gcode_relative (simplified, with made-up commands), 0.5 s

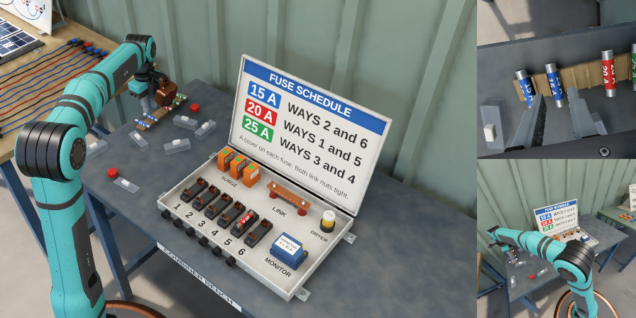R 736 128 55, 0 0 -100, 96 -27 0, 26. Camera -330 -598 1032, 67 26 -70, 35 -94 -1

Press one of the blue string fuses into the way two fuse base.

G91 G1 X-0.6 Y1.3 Z-29.9
